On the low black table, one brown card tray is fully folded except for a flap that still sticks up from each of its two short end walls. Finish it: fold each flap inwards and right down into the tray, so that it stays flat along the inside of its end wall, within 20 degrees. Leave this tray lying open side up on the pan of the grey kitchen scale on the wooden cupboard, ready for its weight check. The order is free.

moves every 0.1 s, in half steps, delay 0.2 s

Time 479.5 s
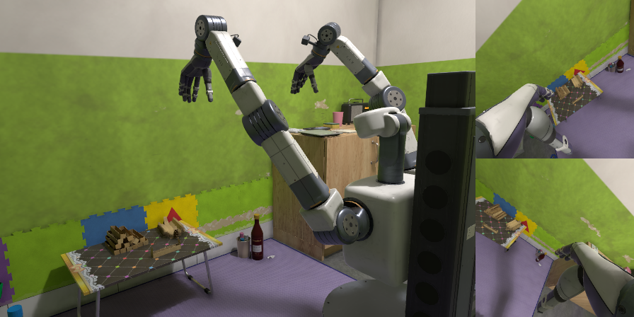C511 R564500583500600500441500581096t515488623i521606624m504606625r487607622l472604602e633513554 L470504523500600500559500419096t515512623i521394624m504394625r487393622l472396602e518521470

hold
B500503500
B500509501
B500519501
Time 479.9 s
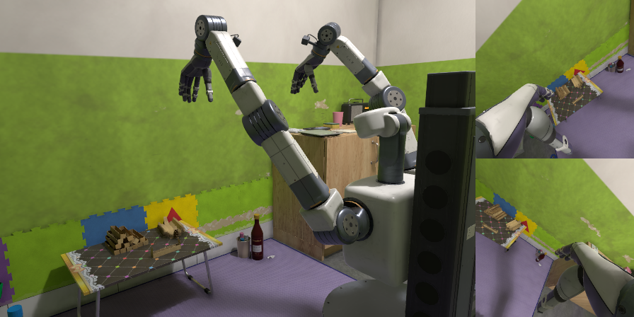C511 R564500583500600500441500581096t515488623i521606624m504606625r487607622l472604602e633513554 L470504523500600500559500419096t515512623i521394624m504394625r487393622l472396602e518521470

B500530502
B500539503
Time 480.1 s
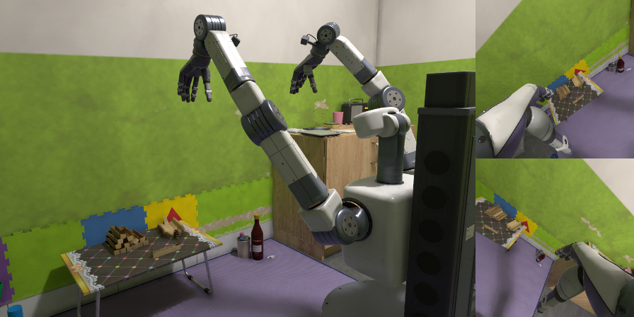C511 R562500582500600500441500581096t515488623i521606624m504606625r487607622l472604602e632513554 L469504522500600500559500419096t515512623i521394624m504394625r487393622l472396602e517521469

B500548504
B500555504
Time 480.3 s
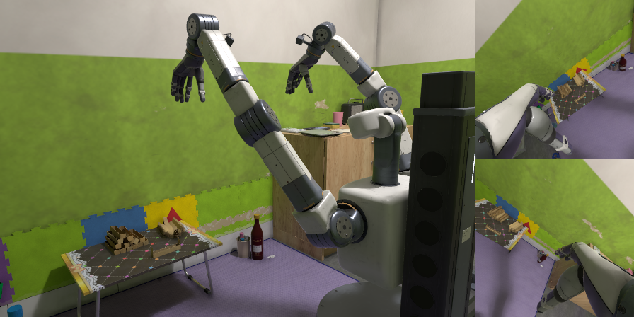C511 R557500578500600500441500581096t515488623i521606624m504606625r487607622l472604602e627513550 L463504518500600500559500419096t515512623i521394624m504394625r487393622l472396602e512521465

B500560504
B500565504
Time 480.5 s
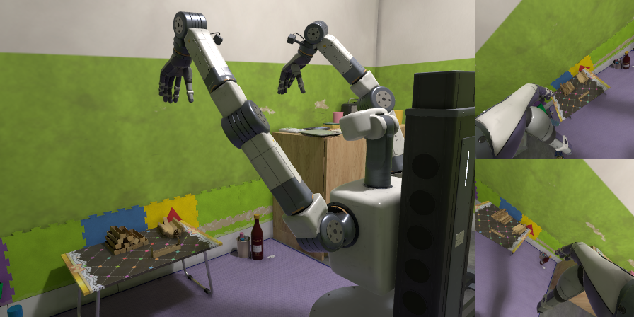C511 R548500571500600500440500580096t515488623i521606624m504606625r487607622l472604602e619513545 L454504511500600500559500420096t515512623i521394624m504394625r487393622l472396602e505521459

B500568505
B501571505
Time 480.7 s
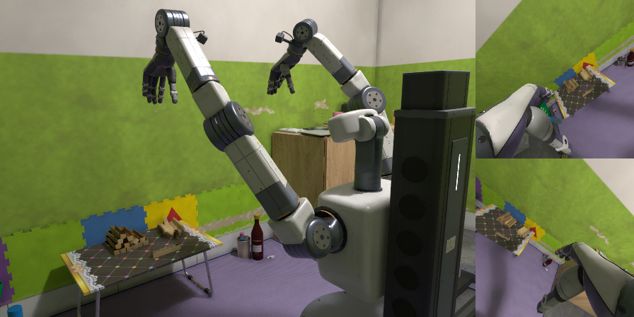C511 R536500563500600500440500580096t515488623i521606624m504606625r487607622l472604602e608513537 L443504502500600500560500420096t515512623i521394624m504394625r487393622l472396602e495521451

B502572505
B501571505
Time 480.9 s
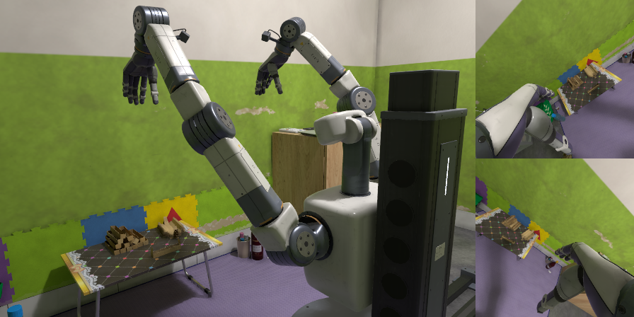C511 R524500554500600500439500580096t515488623i521606624m504606625r487607622l472604602e596513529 L432504492500600500561500420096t515512623i521394624m504394625r487393622l472396602e483521442

B501570505
B502566505
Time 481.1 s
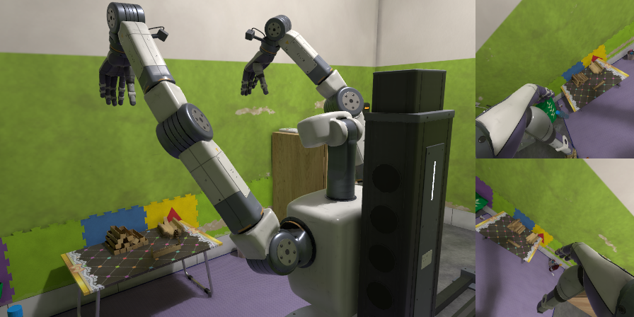C511 R511500545500600500439500579096t515488623i521606624m504606625r487607622l472604602e584513520 L419504482500600500561500421096t515512623i521394624m504394625r487393622l472396602e471521433

B502560504
B502553504
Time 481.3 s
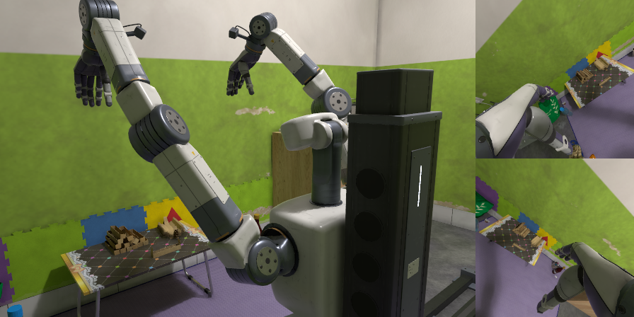C511 R499500535500600500438500579096t515488623i521606624m504606625r487607622l472604602e571513511 L407504472500600500562500421096t515512623i521394624m504394625r487393622l472396602e460521423

B502546503
B501538503
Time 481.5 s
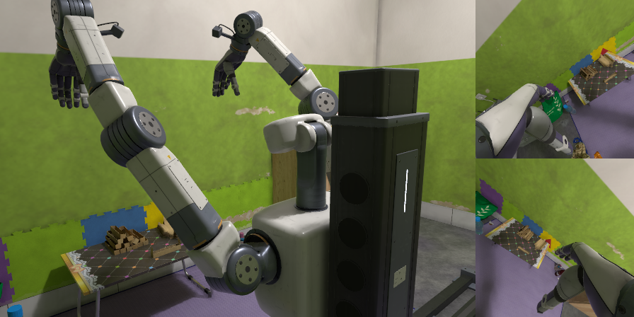C511 R488500528500600500438500578096t515488623i521606624m504606625r487607622l472604602e560513504 L397504464500600500562500422096t515512623i521394624m504394625r487393622l472396602e449521415

B501529502
B501520502
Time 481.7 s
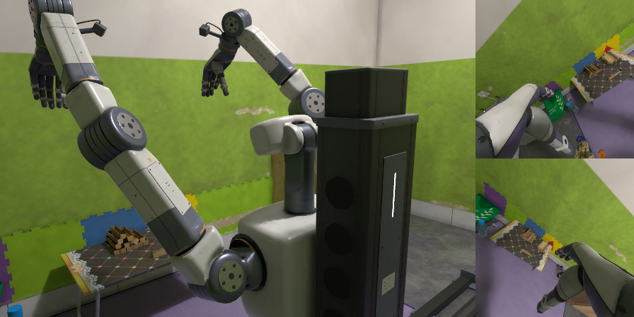C511 R480500522500600500437500578096t515488623i521606624m504606625r487607622l472604602e552513498 L389504458500600500562500422096t515512623i521394624m504394625r487393622l472396602e441521408

B500510501
hold
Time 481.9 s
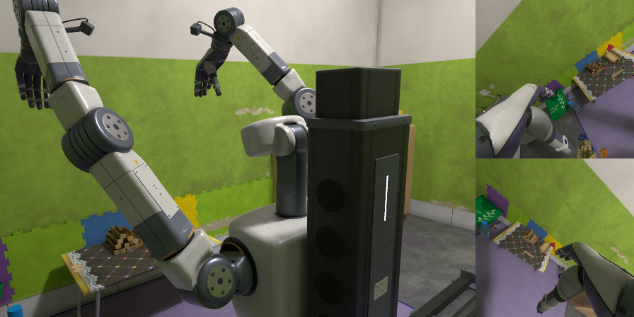C511 R475500518500600500437500578096t515488623i521606624m504606625r487607622l472604602e546513494 L385504454500600500563500422096t515512623i521394624m504394625r487393622l472396602e436521404

hold
hold
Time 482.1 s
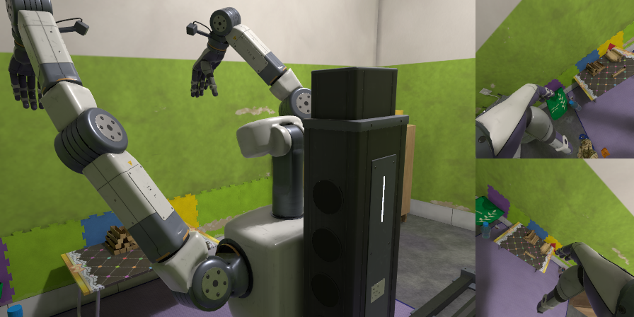C511 R474500517500600500437500578096t515488623i521606624m504606625r487607622l472604602e544513492 L383504453500600500563500422096t515512623i521394624m504394625r487393622l472396602e434521402

hold
hold
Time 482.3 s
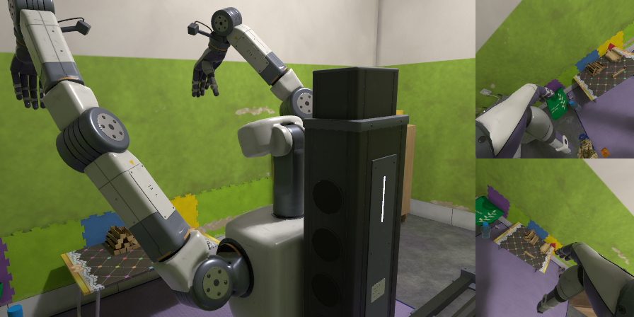C511 R474500518500600500437500578096t515488623i521606624m504606625r487607622l472604602e544513493 L384504453500600500563500422096t515512623i521394624m504394625r487393622l472396602e434521402

hold
Lt501499500i500499500
Lt524485503i501491496m500495499r500499500
